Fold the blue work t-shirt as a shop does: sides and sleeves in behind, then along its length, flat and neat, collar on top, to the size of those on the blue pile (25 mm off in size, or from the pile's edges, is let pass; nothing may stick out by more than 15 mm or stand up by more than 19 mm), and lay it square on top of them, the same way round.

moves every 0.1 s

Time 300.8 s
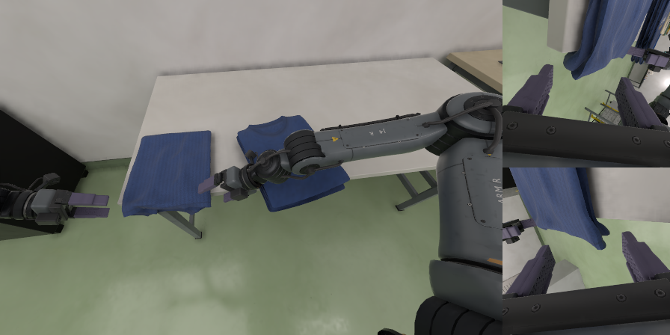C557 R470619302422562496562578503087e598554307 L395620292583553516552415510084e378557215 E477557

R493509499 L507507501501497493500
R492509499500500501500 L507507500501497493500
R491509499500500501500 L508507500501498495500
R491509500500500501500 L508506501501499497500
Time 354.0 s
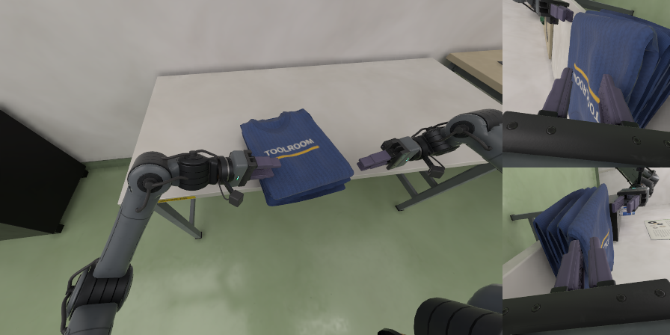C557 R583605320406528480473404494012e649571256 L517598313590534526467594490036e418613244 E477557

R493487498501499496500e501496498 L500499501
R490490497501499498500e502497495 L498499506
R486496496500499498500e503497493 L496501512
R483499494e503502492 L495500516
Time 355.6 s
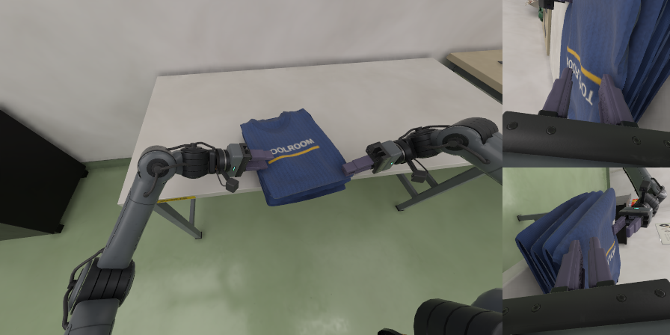C557 R570608316408534480467406493011e650571251 L514605324590534526467594490036e420611246 E477557

R500505499 L500504500
hold
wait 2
R500502499
R500499499 L500499499
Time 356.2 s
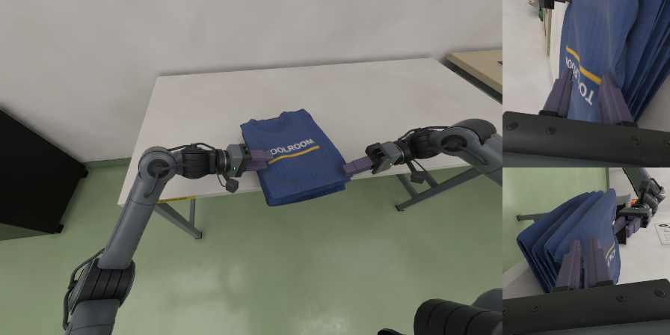C557 R570608316408533480467406493011e650571251 L514605324590534526468594491035e420611246 E477557

R500496499 L500495499
R500492499 L500491499
R500488499 L500487500
R500486500 L500486500
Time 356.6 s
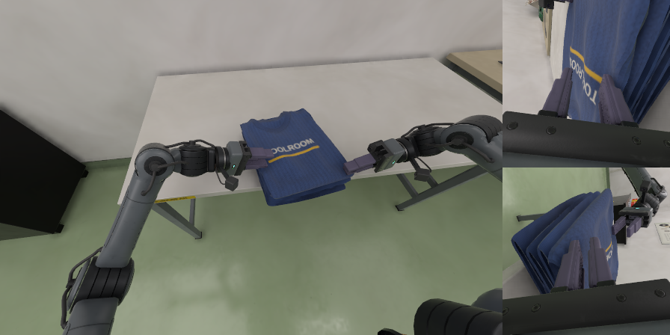C557 R570605316408534480467406493012e650571251 L513602324590534526467594490036e420609247 E477557

R500488502 L500488501
R498492507 L498493506
R496497513 L496497512
R494499518500501500500 L495499515
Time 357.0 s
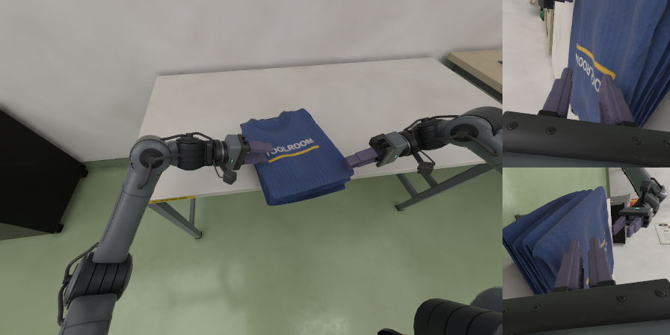C557 R569601319408534480467406493012e649570254 L513598327590534526467594490036e420606249 E477557

R494500520 L495499516
R495500517500502500500 L496499515
R496500514 L496500512
R498501509 L497501508
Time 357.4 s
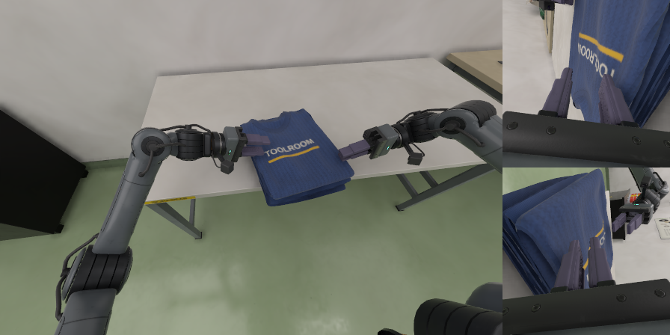C557 R567601327408534482466406494012e647570259 L511598333590534526467594490036e422602252 E477557

R499503504500501500500 L499503504
R500507501 L500507501
R500510500 L500511499
R500512500 L500512500
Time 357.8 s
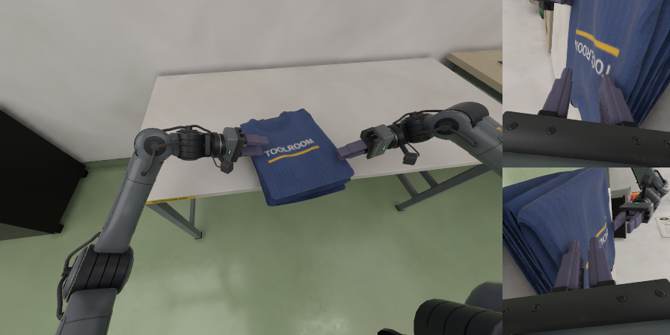C557 R567604328408534483466406494012e647570260 L510601334590534526467594490036e422603252 E477557

R500512500 L500511500
R500509500 L500509500
R500506500 L500507500
R500505500 L500505500
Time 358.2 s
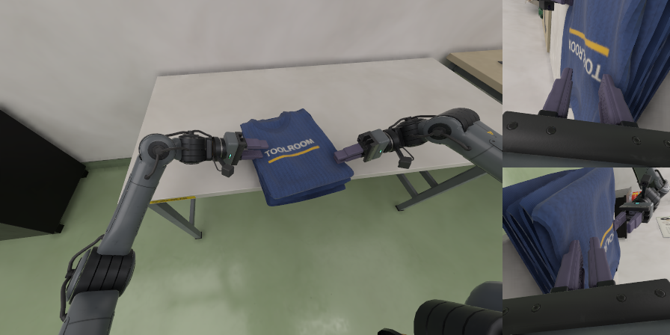C557 R567608328408534483467406494012e647570260 L510605334590534526468594490036e422605251 E477557

R500504500 L500505500
hold
R500503499
hold
hold
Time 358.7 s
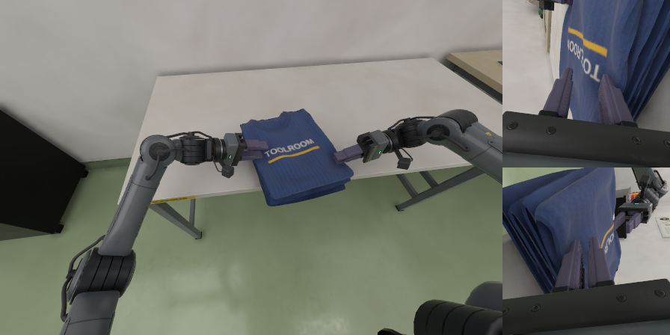C557 R567608328407534483467406494011e647570260 L510605334590534526468594491035e422605251 E477557

R500499499 L500499499
R500495499 L500495499
R500491500 L500490499
R500488500 L500487500
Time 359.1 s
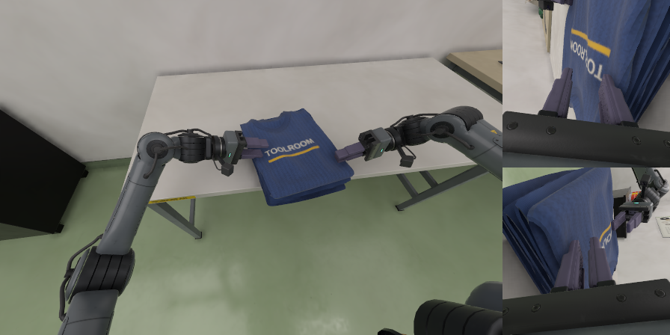C557 R567605328408534483466406494012e647570260 L510602334590534526467594490036e422604251 E477557

R500487500 L500486500
R500488500 L500487500
R500493500
L501498500
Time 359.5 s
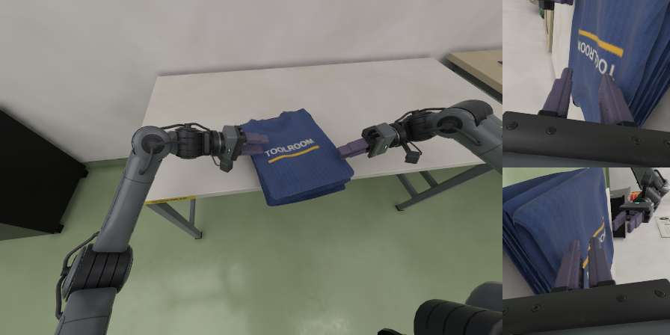C557 R567602328408534483466406494012e647570260 L510598334590534526467594490036e422602252 E477557

hold
L500500500
R499499501 L499500501
R497499508 L498500506
R495500515 L496499511
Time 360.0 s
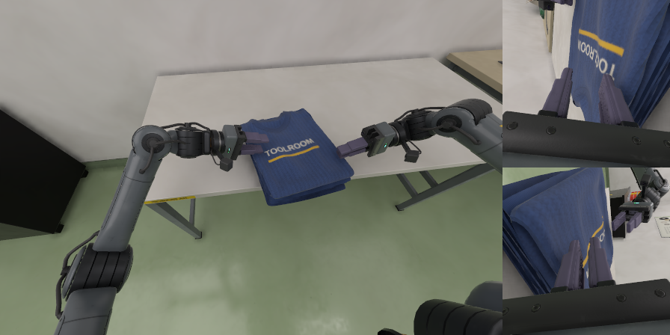C557 R566601329408534483466406494012e647569261 L510598335590534526467594490036e422601253 E477557

R494500519 L495499515
R493499520 L494499516
R493500518 L495500514
R495500515 L497500512
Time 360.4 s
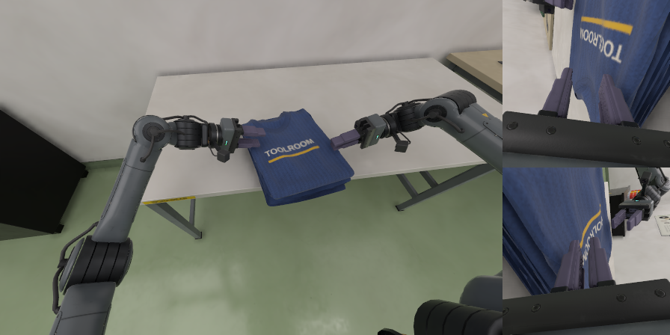C557 R564601337408534483467406494012e643569269 L508598341590534526467594490036e424596256 E477557

R497501510 L498501507
R499503505 L499503504
R500507501 L499507501
R500511500 L500510500
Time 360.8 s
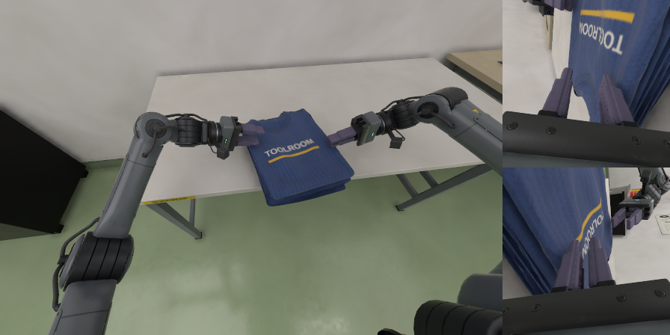C557 R563603340408534483466406494012e641569272 L507599344590534526467594490036e425594256 E477557

R500512500 L500512500
R500511500 L500512500
R500509500 L500509500
R500507500 L500507500
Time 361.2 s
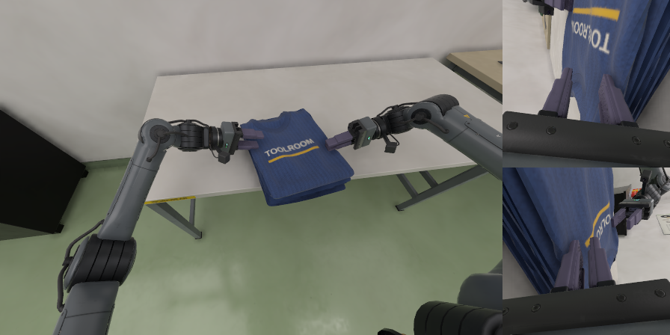C557 R563607340408534483466406494012e641569272 L507604344590534526468594490036e425597256 E477557

R500505500 L500505500
R500504500 L500504500
hold
L500502499
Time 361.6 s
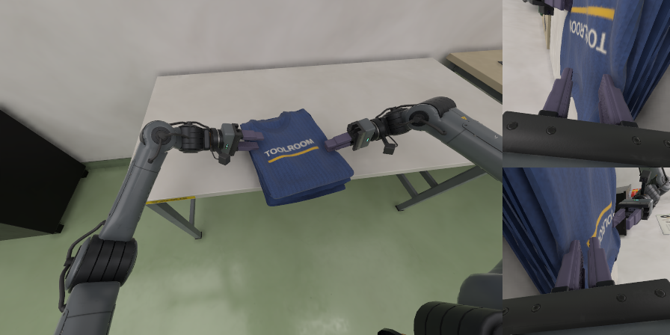C557 R563608340407534483467406494011e641569272 L507605344590534526468594491035e426597256 E477557

hold
hold
R500499499 L500499500
R500496499 L500495499e497495500
R500491500 L500490499
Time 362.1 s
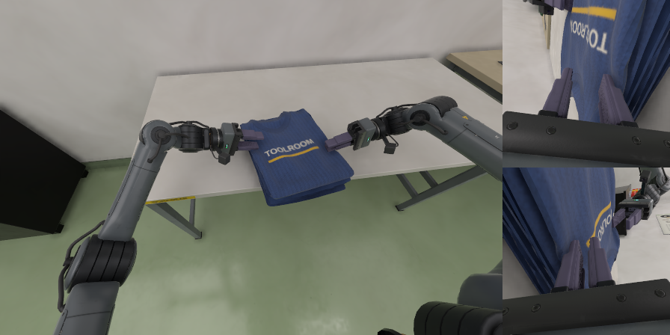C557 R563608340408534483467406494012e641569272 L507605343590534526468594490036e425597256 E477557

R500488500 L499487500
R500487500 L500486501
R500487501 L500487502
R498492507500501500500 L497493510
